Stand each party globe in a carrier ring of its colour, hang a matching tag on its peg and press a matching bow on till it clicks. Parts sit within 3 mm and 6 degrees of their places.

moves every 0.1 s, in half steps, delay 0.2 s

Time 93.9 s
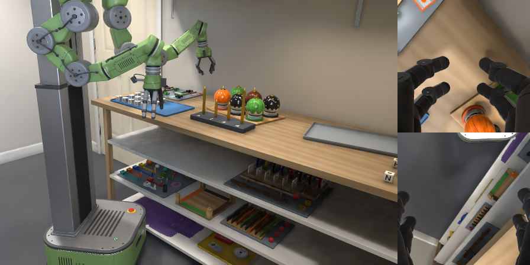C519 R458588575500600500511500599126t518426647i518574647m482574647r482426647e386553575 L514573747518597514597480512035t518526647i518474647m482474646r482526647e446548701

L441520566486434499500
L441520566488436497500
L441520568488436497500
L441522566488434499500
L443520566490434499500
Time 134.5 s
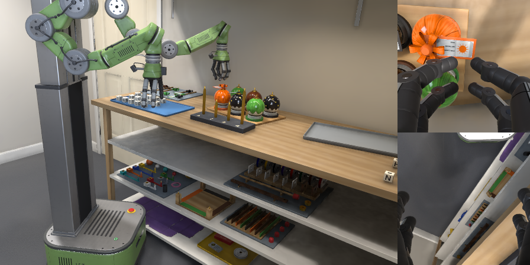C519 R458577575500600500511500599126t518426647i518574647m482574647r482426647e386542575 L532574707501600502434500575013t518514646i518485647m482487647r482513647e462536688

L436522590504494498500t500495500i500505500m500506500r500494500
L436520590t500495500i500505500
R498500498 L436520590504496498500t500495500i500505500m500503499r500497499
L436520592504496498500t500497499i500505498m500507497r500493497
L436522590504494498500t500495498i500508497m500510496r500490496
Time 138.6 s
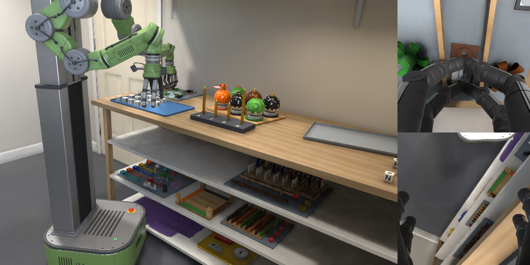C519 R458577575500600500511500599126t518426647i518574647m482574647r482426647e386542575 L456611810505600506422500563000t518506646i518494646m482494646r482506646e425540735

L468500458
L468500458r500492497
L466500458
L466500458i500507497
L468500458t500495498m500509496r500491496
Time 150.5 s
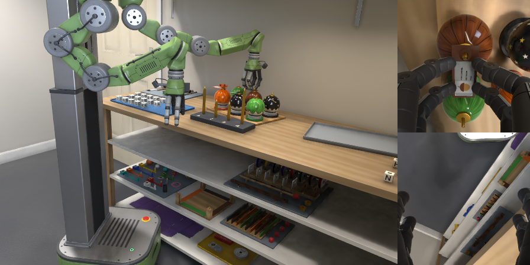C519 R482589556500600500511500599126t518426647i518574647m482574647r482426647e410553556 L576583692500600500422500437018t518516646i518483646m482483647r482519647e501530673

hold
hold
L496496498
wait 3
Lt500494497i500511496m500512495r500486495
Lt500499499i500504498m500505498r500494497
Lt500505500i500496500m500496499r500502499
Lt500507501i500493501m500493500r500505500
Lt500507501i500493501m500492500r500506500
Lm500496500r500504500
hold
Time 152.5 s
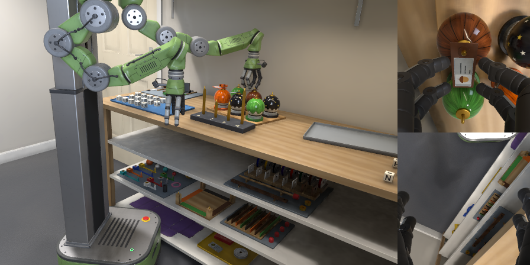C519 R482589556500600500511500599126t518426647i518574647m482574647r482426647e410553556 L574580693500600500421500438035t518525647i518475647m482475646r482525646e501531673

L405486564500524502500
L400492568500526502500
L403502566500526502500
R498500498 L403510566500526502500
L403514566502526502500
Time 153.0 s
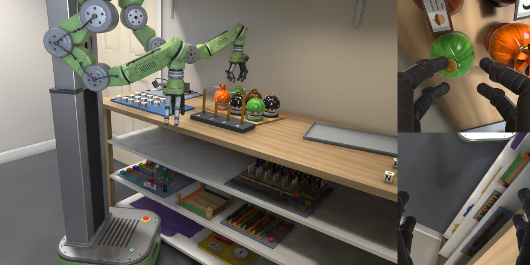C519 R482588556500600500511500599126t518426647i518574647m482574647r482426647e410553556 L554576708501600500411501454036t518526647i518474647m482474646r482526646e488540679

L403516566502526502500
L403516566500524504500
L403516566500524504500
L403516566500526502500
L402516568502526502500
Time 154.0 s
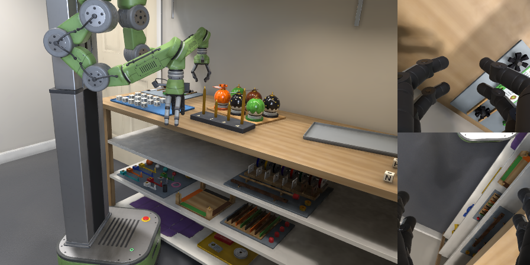C519 R482589556500600500511500599126t518426647i518574647m482574647r482426647e410553556 L505584743501600500400501499036t518526647i518474647m482474646r482526646e457548688

L405514564502524502500
L405514564502526500500
L405514564500526500500
L405514564500526502500
L405514564502524502500
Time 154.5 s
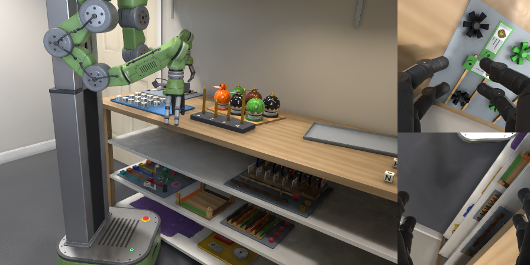C519 R482589556500600500511500599126t518426647i518574647m482574647r482426647e410553556 L481588760501600500402501521036t518526647i518474647m482474646r482526646e447549694

L405514564502524500500
L405514562502524500500
L405514564502526500500
L407514565502526500500
L407514565502524500500
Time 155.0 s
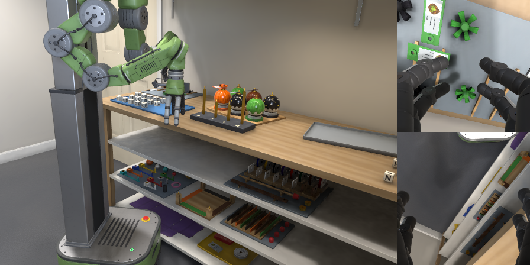C519 R482589556500600500511500599126t518426647i518574647m482574647r482426647e410553556 L457593777501600500410501543036t518526647i518474647m482474646r482526646e439547703

L407514565502524500500
L409514561502524500500
L418514556502522500500
L437514544502516502500
L457512530502512502500
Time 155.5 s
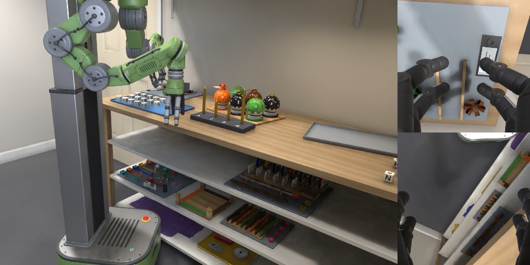C519 R482588556500600500511500599126t518426647i518574647m482574647r482426647e410553556 L433597794501600499421501562036t518526647i518474647m482474646r482526646e429542716

L478506514
Le496458500
Le500462496
L500498496502500500500
L500498498
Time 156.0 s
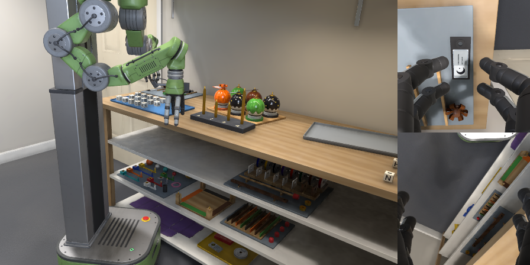C519 R482588556500600500511500599126t518426647i518574647m482574647r482426647e410553556 L425599800500600500426500567036t518526647i518474647m482474646r482526646e425538722

hold
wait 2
L502498498
L502500498
hold
hold
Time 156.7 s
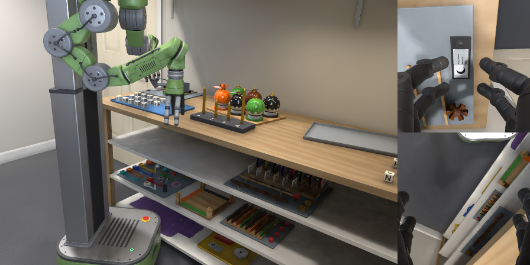C519 R482588556500600500511500599126t518426647i518574647m482574647r482426647e410553556 L426599800500600500426500567036t518526647i518474647m482474646r482526646e425539722

hold
L503514494500498500500
L503530492
L503542490500498500500
L503544494
L500540496500498498500
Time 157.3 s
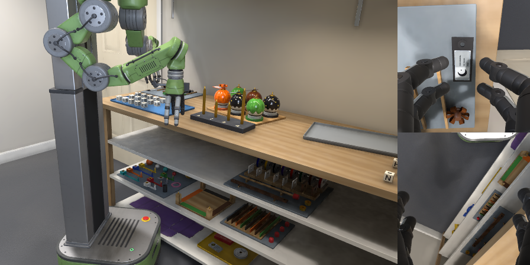C519 R482588556500600500511500599126t518426647i518574647m482574647r482426647e410553556 L426603799500600500425500567036t518526647i518474647m482474646r482526646e426540722

L500530498t500497500i500504500m500502500r500497500
L498516498t500491500i500509500m500508500r500492500
L500508498t500489500i500511500m500511500r500488500
L498502498t500497499i500505498m500503499r500496499
Lt500494498i500511497m500509498r500491497
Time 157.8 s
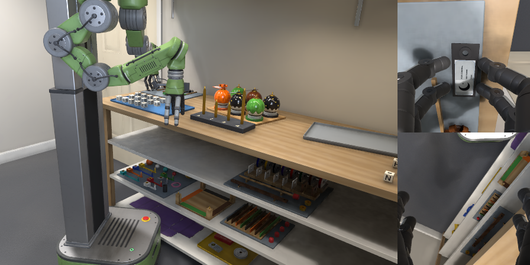C519 R482588556500600500511500599126t518426647i518574647m482574647r482426647e410553556 L427612799501600500425501566029t518522647i518477647m482477646r482523647e426543721

Lt500492497i500514495m500513496r500487495
Lt500492497i500515495m500513496r500486495
hold
Lt500492497
L498500498
R498490498e500490500 L498492498e502490498
R498472498e500472500 L498474498e502474498
R500458498e500458500 L500456498e502460500
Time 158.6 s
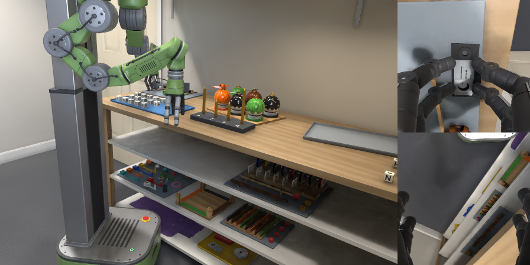C519 R482589556500600500511500599126t518426647i518574647m482574647r482426647e410553556 L427612799501600500425501566018t518516646i518482646m482482646r482519646e425543721

R500454498e500454500 L500450498e502454500
R498458498e500458500 L500454496e502454500
R498470498e500470500 L498468498e500466502
L498486498e500484502
hold
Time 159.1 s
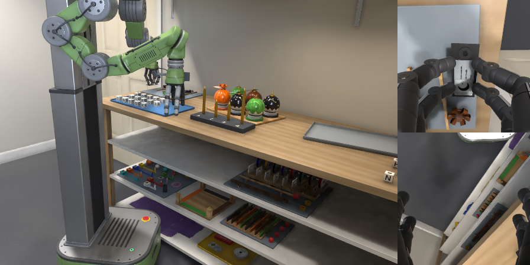C519 R482578556500600500511500599126t518426647i518574647m482574647r482426647e410543556 L427601798501600500425500566018t518516646i518483646m482482646r482519646e426534721

hold
hold
hold
L511478487500496500500
L525462474500490500500
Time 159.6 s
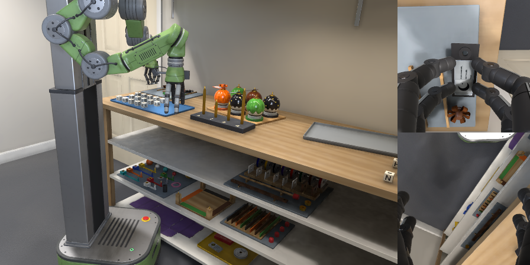C519 R482577556500600500511500599126t518426647i518574647m482574647r482426647e410542556 L427601799501600500425500566018t518516646i518483646m482482646r482519646e425532721

L549458455500480500500
L569462437500472500500
L582468426500468500500
L587474423498466500500
L587478421498464500500
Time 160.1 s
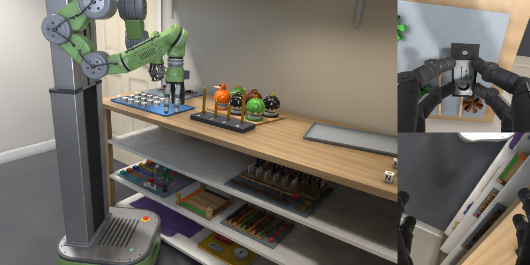C519 R482577556500600500511500599126t518426647i518574647m482574647r482426647e410542556 L438592789501600501415500553018t518516646i518483646m482482646r482519646e429537713

L587478423498464500500
L587478423498464500500
L587476421498464500500
L587478421498464500500
L587478421498464500500
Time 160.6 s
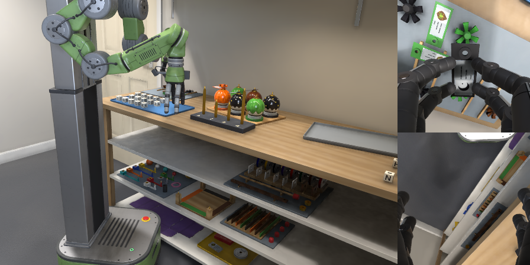C519 R482577556500600500511500599126t518426647i518574647m482574647r482426647e410542556 L460587769500600502403500525018t518516646i518483646m482482646r482519646e437543698

L587478423498464498500
L587476423498464498500
L587478423498466500500
L587476421498466500500
L585478420498464498500
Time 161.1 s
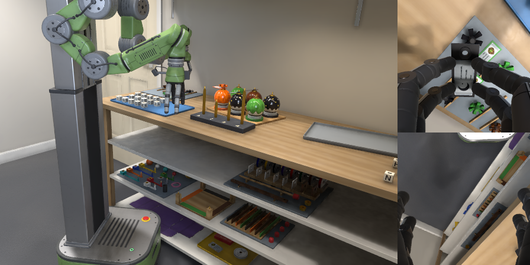C519 R482577556500600500511500599126t518426647i518574647m482574647r482426647e410542556 L482581749500600502400500493018t518516646i518483646m482482646r482519646e444545687

L585476422498464498500
L585476422498466500500
L583476422498466500500
L580478426500466498500
L578478430500468498500
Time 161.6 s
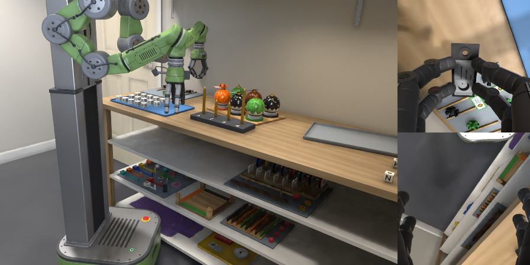C519 R482577556500600500511500599126t518426647i518574647m482574647r482426647e410542556 L505575729499600501407499462018t518516646i518483646m482482646r482519646e452541680

L567480437500472498500
L556482448498476498500
L540486462498482498500
L527490473500488500500
L512496485500494500500
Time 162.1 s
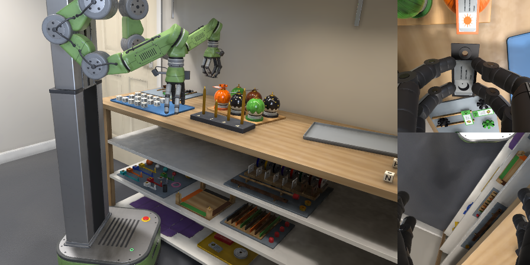C519 R482577556500600500511500599126t518426647i518574647m482574647r482426647e410542556 L523571713499600501420500440018t518516646i518483646m482482646r482519646e461536676

L503496494
hold
hold
hold
hold
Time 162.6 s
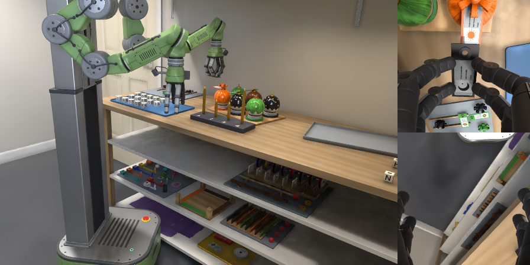C519 R482577556500600500511500599126t518426647i518574647m482574647r482426647e410542556 L526570711499600501422500437018t518516646i518483646m482482646r482519646e463535675

hold
L496498500
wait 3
B503498500
B512492500
B525483499
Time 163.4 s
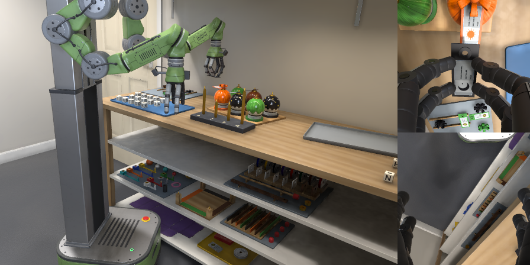C519 R482577556500600500511500599126t518426647i518574647m482574647r482426647e410542556 L525570711499600500422500437018t518516646i518483646m482482646r482519646e463535675

R505502492 B537475499
B546469499
B550467499
B549467498
B543471499
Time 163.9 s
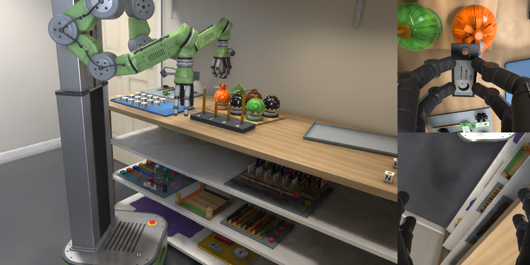C519 R494577545500600500511500599126t518426647i518574647m482574647r482426647e423542545 L537570700500600500422500437018t518516646i518483646m482482646r482519646e476535664

B534477499
B522486500
hold
hold
hold
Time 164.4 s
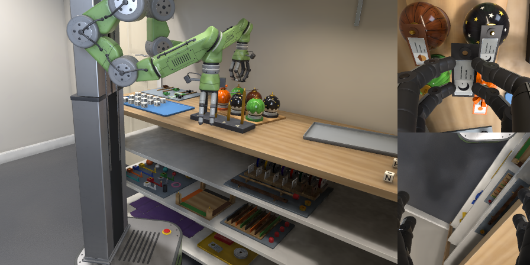C519 R514578528500600500511500599126t518426647i518574647m482574647r482426647e440542530 L558570683499600501422500438018t518516646i518483646m482482646r482519646e494535648

hold
hold
hold
hold
hold
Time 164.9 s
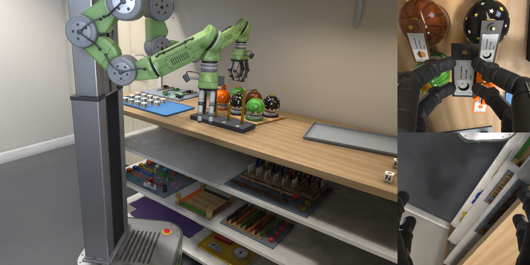C519 R512577530500600500511500599126t518426647i518574647m482574647r482426647e441542530 L556570684500600500422500438018t518516646i518483646m482482646r482519646e495535649

hold
hold
L498498498
L514498485
L531498471
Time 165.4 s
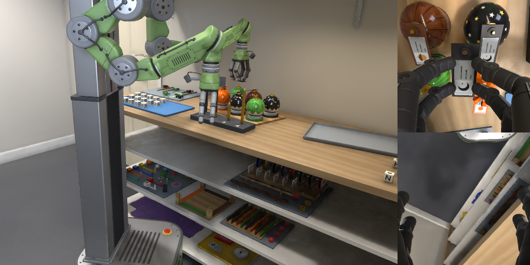C519 R513577529500600500511500599126t518426647i518574647m482574647r482426647e441542529 L557570684499600500422500438018t518516646i518483646m482482646r482519646e495535649

L549498457e529488489
Re500502500 L560498446e534476483
Re500504500 L565498440e536474482
L563498440e538480482
L554498447498500498500e538490486
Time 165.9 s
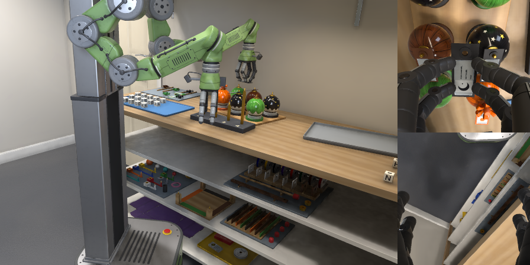C519 R513577529500600500511500599126t518426647i518574647m482574647r482426647e441542530 L567570676499600501422499438018t518516646i518483646m482482646r482519646e500532647

L545500456e534496487
L534502467e523498490
L525502476
L511504489
L503504494500500498500
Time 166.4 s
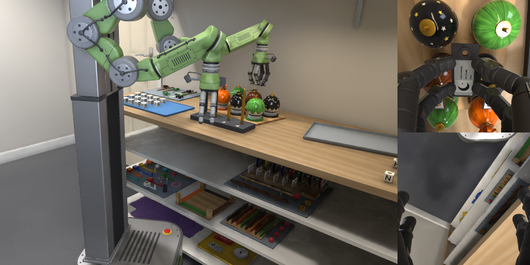C519 R513577529500600500511500599126t518426647i518574647m482574647r482426647e441542530 L580571664499600500422499438018t518516646i518483646m482482646r482519646e509529643

L496506498
L496506500500500498500
hold
hold
hold
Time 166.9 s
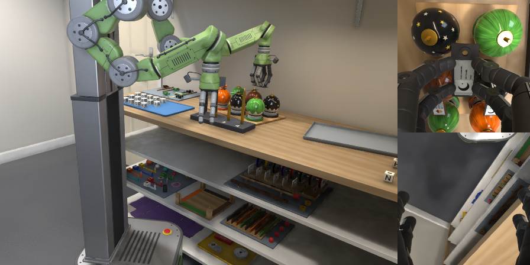C519 R513577529500600500511500599126t518426647i518574647m482574647r482426647e441542530 L582572662500600500422500438018t518516646i518483646m482482646r482519646e510530642

L513498507
L528498517
L538502522500498500500
L538508522
L534516520
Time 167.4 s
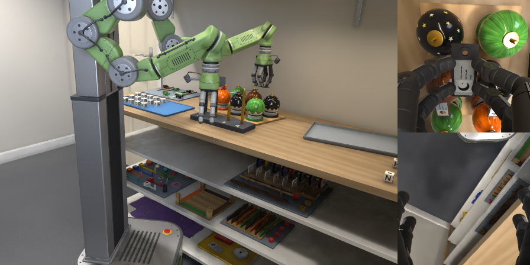C519 R513577529500600500511500599126t518426647i518574647m482574647r482426647e441542530 L585572664500600500422500438018t518516646i518483646m482482646r482519646e513529644

L526520517
L517516512
L509510507
L504508502
L500508500
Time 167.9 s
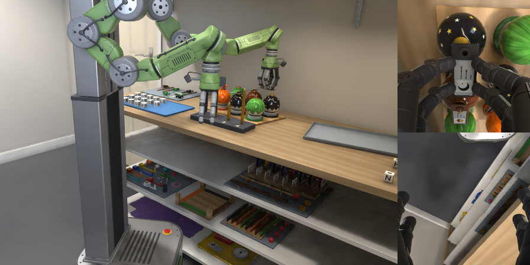C519 R513577529500600500511500599126t518426647i518574647m482574647r482426647e441542530 L593577669499600500422499437018t518516646i518483646m482482646r482519646e521527647

L498510498
L498514498
L498520500
L498522500
L498514500
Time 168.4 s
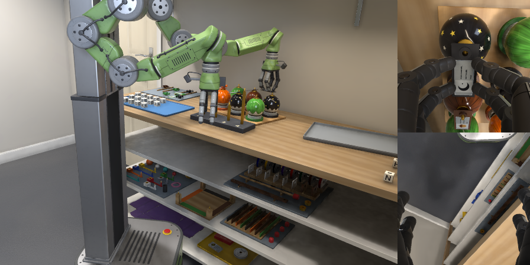C519 R513577529500600500511500599126t518426647i518574647m482574647r482426647e441542530 L594579669500600500422500437018t518516646i518483646m482482646r482519646e521528647

L496504498
hold
hold
Li500514495r500486495
Lt500496498i500509497m500508497r500490497
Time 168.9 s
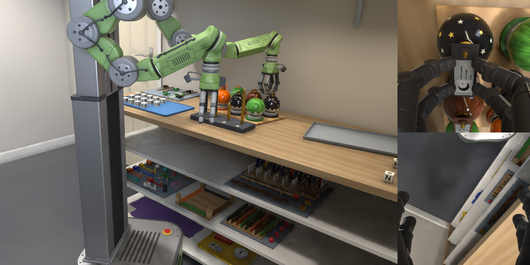C519 R513577529500600500511500599126t518426647i518574647m482574647r482426647e441542530 L594583669500600500422500437018t518516646i518483646m482482646r482519646e521530647

Lt500503500i500500499m500500499r500499499
Lt500507500i500494500m500494500r500504500
Lt500508501i500493500r500505500
Lt500505501i500494501m500494501r500505501
hold
Lm500499500r500501500
